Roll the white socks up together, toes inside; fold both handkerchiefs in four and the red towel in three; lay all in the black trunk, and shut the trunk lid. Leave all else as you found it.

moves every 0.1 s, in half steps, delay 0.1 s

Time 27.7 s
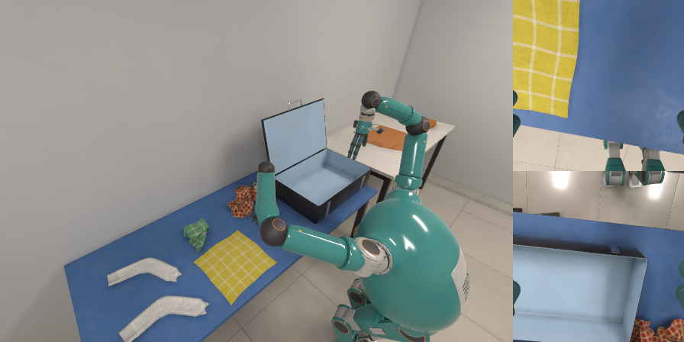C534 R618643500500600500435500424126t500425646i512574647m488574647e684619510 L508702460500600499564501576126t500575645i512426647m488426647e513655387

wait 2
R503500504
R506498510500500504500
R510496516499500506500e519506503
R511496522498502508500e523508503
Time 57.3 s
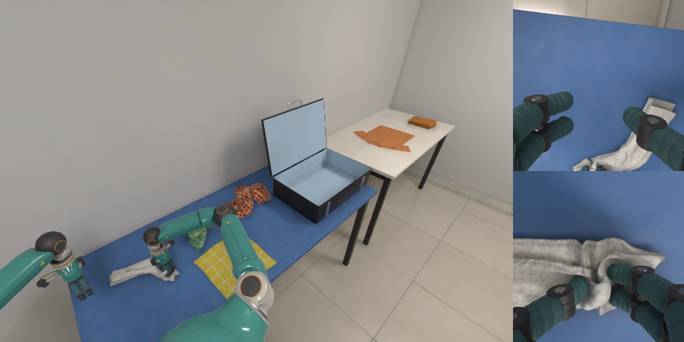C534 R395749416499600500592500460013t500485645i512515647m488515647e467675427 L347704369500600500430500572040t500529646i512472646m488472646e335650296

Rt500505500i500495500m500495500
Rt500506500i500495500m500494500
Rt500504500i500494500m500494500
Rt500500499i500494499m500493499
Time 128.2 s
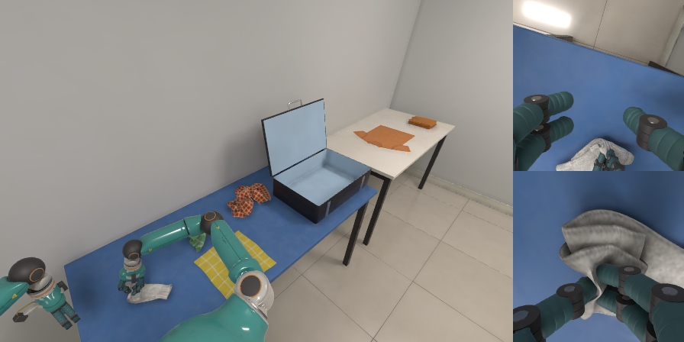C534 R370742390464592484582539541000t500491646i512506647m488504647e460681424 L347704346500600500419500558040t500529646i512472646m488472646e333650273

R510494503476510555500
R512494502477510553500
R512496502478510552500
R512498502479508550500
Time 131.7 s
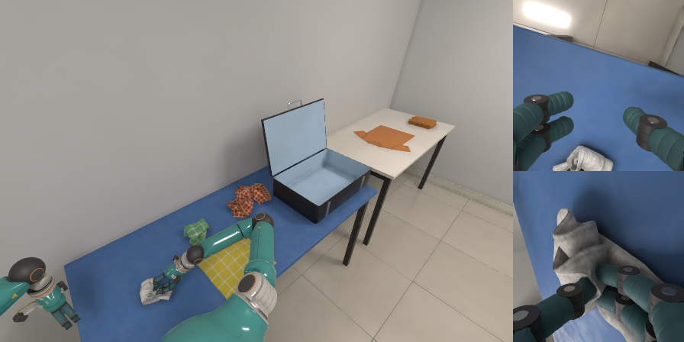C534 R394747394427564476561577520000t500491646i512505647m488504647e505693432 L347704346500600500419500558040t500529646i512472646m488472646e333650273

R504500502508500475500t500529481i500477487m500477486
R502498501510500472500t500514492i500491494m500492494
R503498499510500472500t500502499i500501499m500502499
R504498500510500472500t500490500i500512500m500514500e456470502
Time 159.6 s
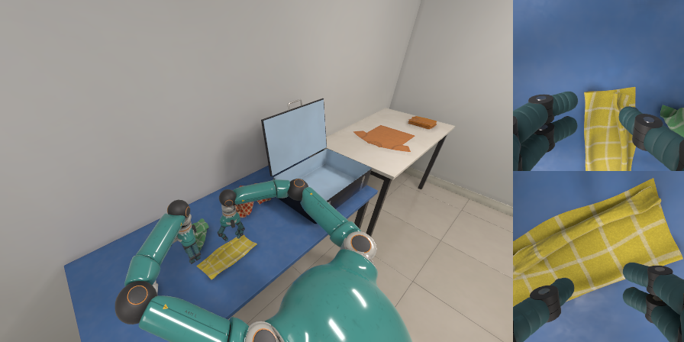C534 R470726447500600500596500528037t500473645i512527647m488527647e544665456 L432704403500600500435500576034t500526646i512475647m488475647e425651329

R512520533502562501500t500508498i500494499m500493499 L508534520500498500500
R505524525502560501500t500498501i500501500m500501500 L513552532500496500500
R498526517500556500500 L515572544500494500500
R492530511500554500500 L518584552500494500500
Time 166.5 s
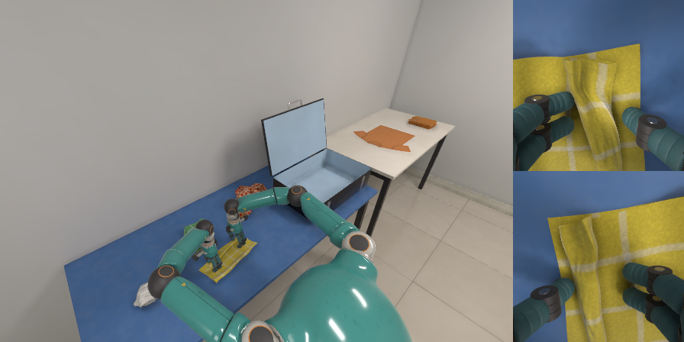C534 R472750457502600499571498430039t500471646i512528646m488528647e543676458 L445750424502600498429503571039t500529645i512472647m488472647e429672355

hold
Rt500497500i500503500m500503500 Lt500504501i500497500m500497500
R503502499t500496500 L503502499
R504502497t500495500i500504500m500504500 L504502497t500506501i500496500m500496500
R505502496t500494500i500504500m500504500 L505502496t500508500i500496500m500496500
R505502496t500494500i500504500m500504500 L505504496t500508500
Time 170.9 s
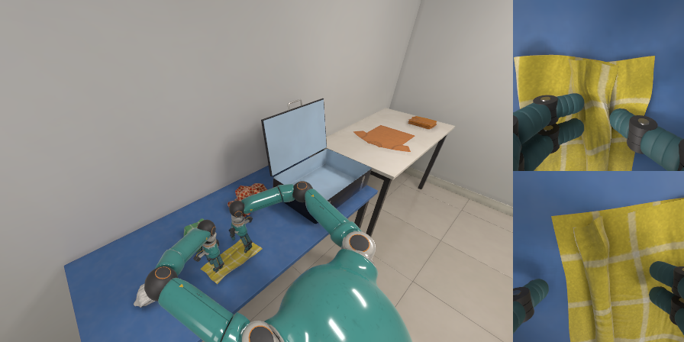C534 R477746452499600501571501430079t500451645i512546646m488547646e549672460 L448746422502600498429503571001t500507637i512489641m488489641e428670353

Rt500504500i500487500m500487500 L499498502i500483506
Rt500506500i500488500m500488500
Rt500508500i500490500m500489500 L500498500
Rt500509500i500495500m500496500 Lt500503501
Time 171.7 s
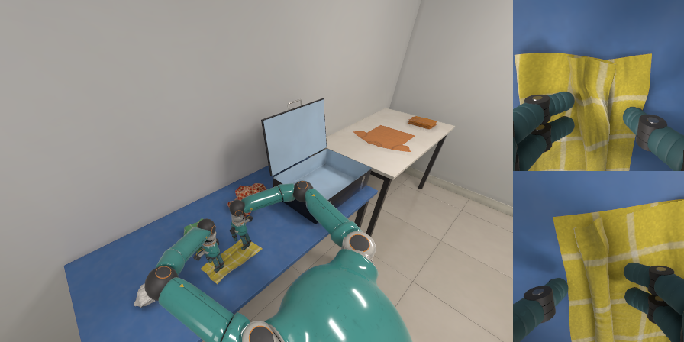C534 R477748452500600500571500430043t500467645i512527646m488528646e549673461 L448748422502600498429503571040t500529646i512472647m488472647e428671353

Rt500512498i500493499m500493499 L496522503
R500506500t500500501i500504501m500503501
Rt500498501m500504501
Ri500505501
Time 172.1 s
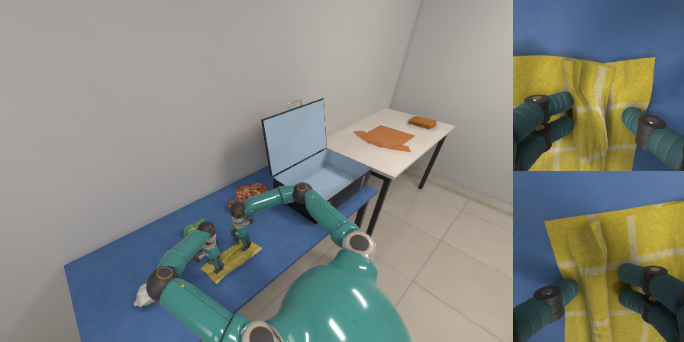C534 R478750452500600499571500430033t500474645i512524646m488525645e549674461 L447750422502600499429502571039t500528645i512472647m488472647e428672354

Rt500496501i500504501m500505501
Rm500504501 Lt500502501
Rt500494501i500505501m500506502 Lt500505501i500498500m500498500
R503506499t500494501i500506501m500506502 L501506498t500506501i500497500m500497500
R504506497t500494501i500506501m500507502 L505506496i500497500m500498500
R505506496t500495500i500508501m500510501 L505506496t500509500i500494500m500496500
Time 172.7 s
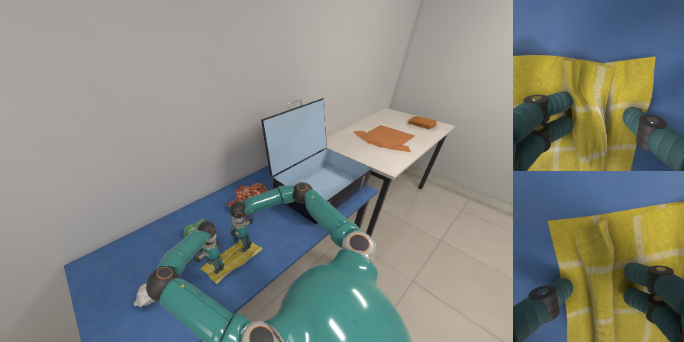C534 R478750452500600499571500430045t500467646i512530647m488529647e549674461 L447750422502600499429502571042t500530645i512470647m488470647e428672354

R506506497t500499499i500507500 L503506495t500507500m500498500
R506506497t500497499i500509500m500512500 L503506495t500510500i500491500m500494500
R506506497t500498500m500510500 L503506495i500493500
R505506494t500496500i500509499m500512499 L504506493t500510500i500490500m500492500
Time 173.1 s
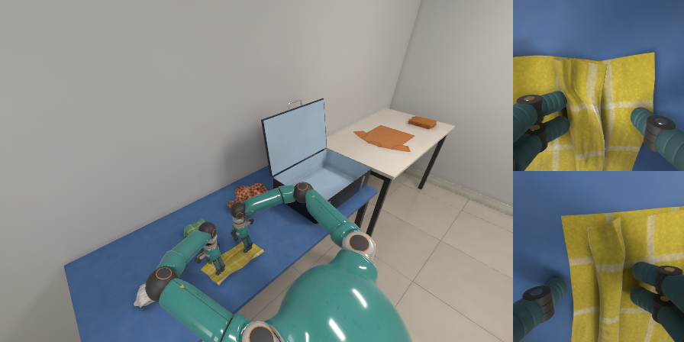C534 R479750451500600499571499430057t500464645i512538647m488537647e550674461 L449750421502600499429502571055t500538645i512464646m488467647e428672353

R505506494t500496500 L504506493t500509500m500492500
R505506496t500495500i500508500m500510500 L503506495t500510500i500491500m500490500
R506504497 L503506495t500508500m500492500
Rm500504500 Lm500494500
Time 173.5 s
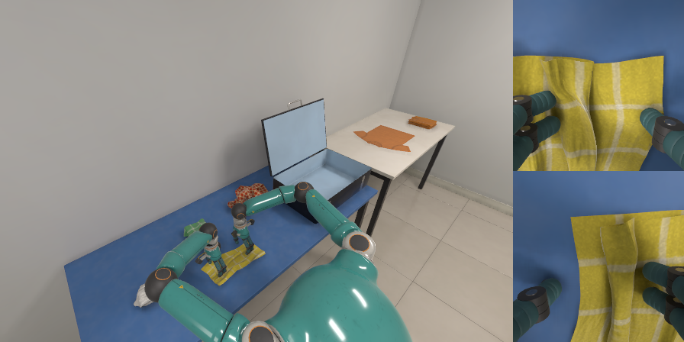C534 R479750450500600499571499430068t500460646i512545646m488546646e551674461 L450750420502600499429502571069t500544645i512457646m488459647e428671353

Ri500501500m500501500 Lt500498501i500502500m500502500
Ri500499500m500499500 Lt500484499i500512499m500513499
Rm500498501 Lt500472496i500522498m500523497
Ri500498500m500496501 Lt500467492i500525496m500525495
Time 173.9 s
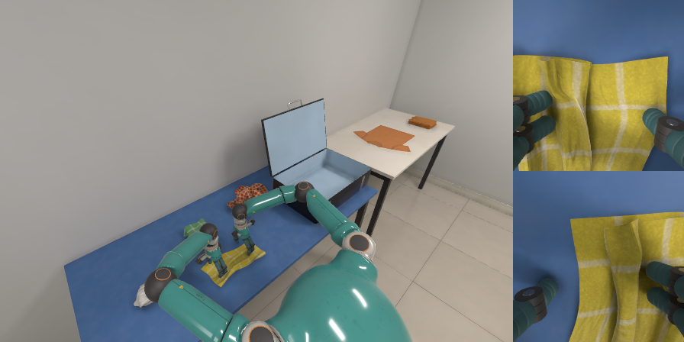C534 R480750450500600499571499430073t500458646i512546646m488548646e551674462 L450750420502600499429502571060t500538645i512460646m488462646e428671352

Ri500497501m500495501 Lt500477494i500520497m500519496
Ri500496500m500494500 Lt500491499i500512499m500511499
Ri500496500m500494500 Lt500501503i500504501m500504502
Ri500496500m500494500 Lt500505504i500500502m500500503
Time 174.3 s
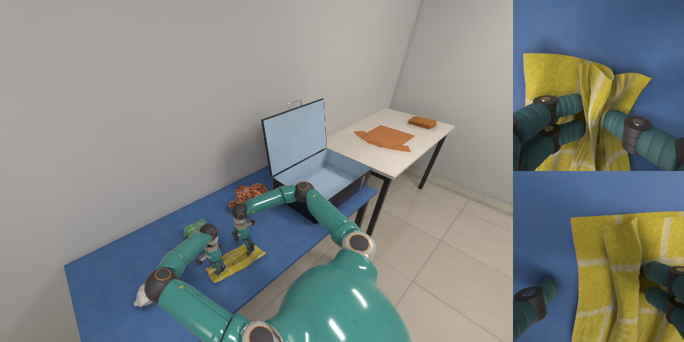C534 R480750450501600499571499430071t500458646i512545647m488546647e551674462 L450751420502600498429502571012t500512639i512482643m488484642e428672353

Rm500494500 Lt500505503i500499502
hold
Lt500503502i500498501m500498501
Li500498501m500498501
R500500500i500498501m500497501 L500498500t500503502
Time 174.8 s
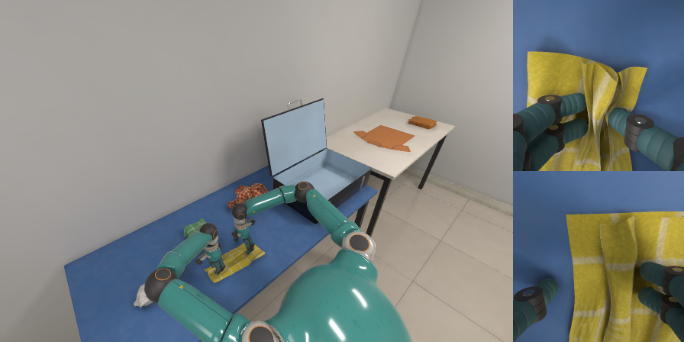C534 R480750450501600499571499430067t500458646i512542646m488541646e551674462 L450751420502600498429502571017t500517643i512482645m488484645e428672353

R500486500 L501486498i500498501
R500474500t500506500i500494500m500493500 L501474498t500497500i500502500m500503500
R504474497502502501500t500512500i500488500m500488500 L504474497502500501500t500485494i500511496m500511496
R507482495t500512500i500488500m500488500 L507482495t500474487i500521492m500520492
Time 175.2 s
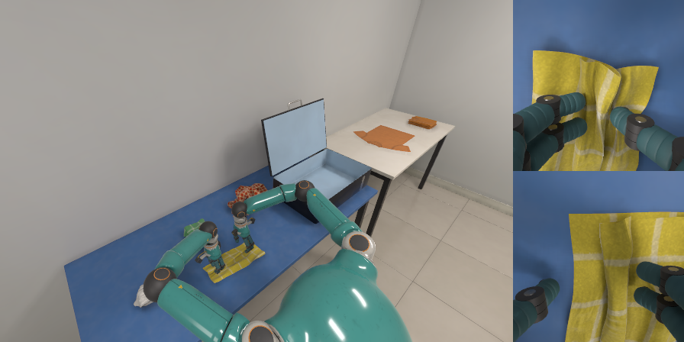C534 R480747450500600499571499429059t500461646i512538647m488536647e552672462 L450747420502600498429502571016t500517644i512482645m488484645e428670352

R509490496t500512500i500488500m500488500 L508492493501502503500t500473484i500523490m500522490
R510496494t500513500i500487500m500487500 L508496493t500508506i500495504m500495504
R510500494502502501500t500513500i500487500m500487500 L509498491502502501500t500511507i500493504m500493504
R511500492t500513500i500487500m500488500 L509498491t500498501i500503500m500504500
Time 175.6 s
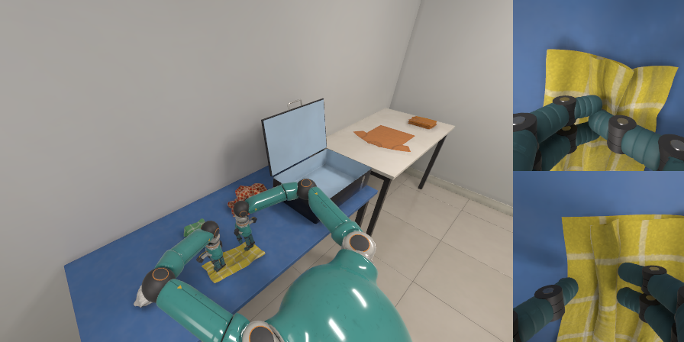C534 R482745448500600500570500429028t500477646i512522647m488521647e553670462 L452745418500600499430501571000t500504640i512493643m488494643e427668351

R511498492501502503500t500506499i500493499m500494499 L509500491502500501500t500506503i500496502m500496502
R510498494t500505499i500495499m500496499 L508500493t500495498i500504499m500504499
R510500494502500501500t500505498i500496498m500496498 L510500494502502501500t500507504i500496503m500495503
R509500496502500501500t500502500i500498500m500499500 L508498493i500498502m500497502
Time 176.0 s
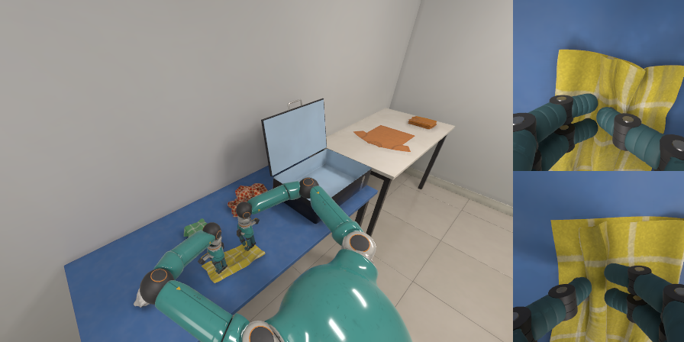C534 R485744447499600501569502428009t500486645i512513647m488512646e556670463 L454745417500600501430499572000t500506642i512492644m488493645e427668349

R506500497t500504499i500496499m500496499
Rt500500501i500500501m500501501 L501500498
Rt500504499i500497499m500497499 Lm500499500
R501500498t500499501i500501501m500502501 L501500498
R514500491502502501500t500498501 L512500490502502501500
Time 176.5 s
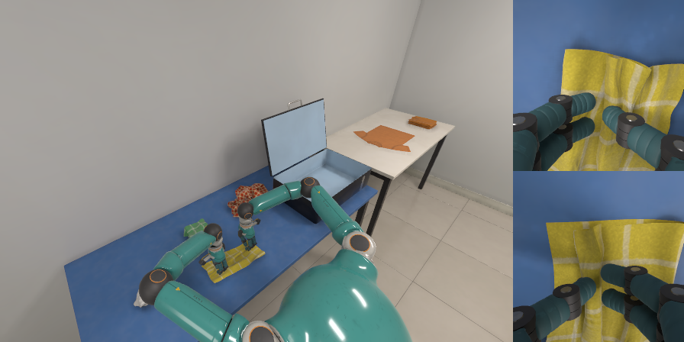C534 R486744446498600502569502428002t500490644i512509646m488509646e557669464 L454745416500600501431499572005t500512646i512489646m488489647e426667349

R529502483503504504500m500502501 L525502479504504505500
R533506481504504505500i500501500 L528506476505504507500
R529508483 L525508479504502505500
R519512490502502501500 L516512486
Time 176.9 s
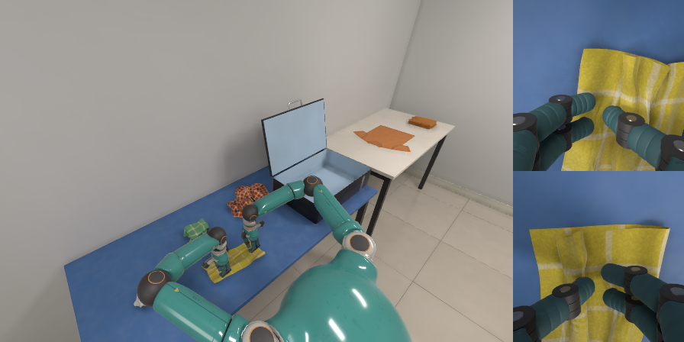C534 R491745443496600504568506427006t500488646i512511647m488511647e562668465 L459745412496600504433494574006t500512646i512489646m488489647e426666347

R511516492502502501500 L509518491502500501500
R505520496 L505520496
R503522499 L502520496
R500514500 L500514500
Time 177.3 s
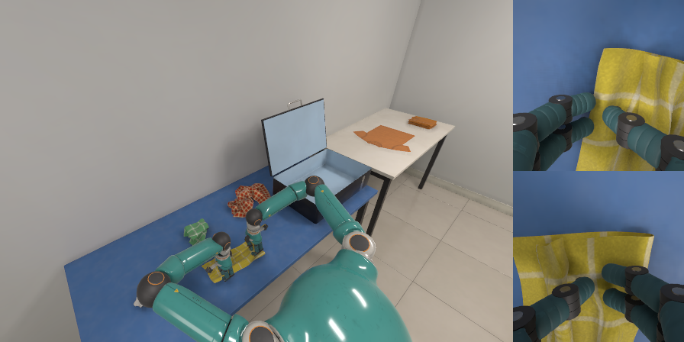C534 R493749442496600505567507426006t500488646i512511647m488511647e562670466 L461749410495600506433493574006t500512646i512489646m488489647e426668347

hold
hold
L496490503
R500502500 L493478505
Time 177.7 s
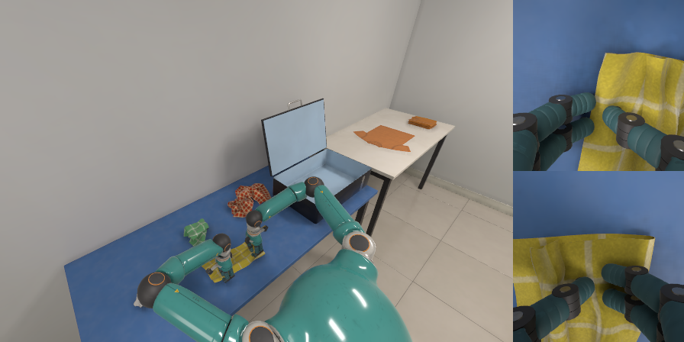C534 R493750442496600505567507426006t500488646i512511646m488510646e562670466 L461750410495600505433493574005t500512646i512490646m488489647e426669347

L486478510
L483488511
L486500510
L488510510
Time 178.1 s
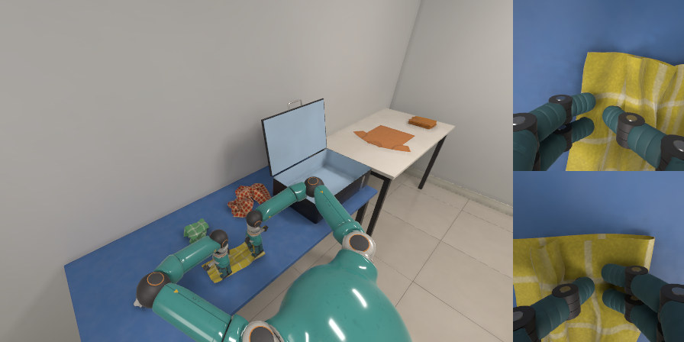C534 R493750442496600505567507426005t500488646i512511646m488510646e562670466 L458746412496600506433493574005t500512646i512489646m488489647e426667347

Rm500502501 L492520507
R499502502t500496500i500505501m500506501 L495522502t500504500i500496500m500496500
R495502504t500495500i500507501m500508501 L496514503t500505500i500495500m500495500
R495502506t500497500i500507500 L495504506t500503500i500496500m500497500
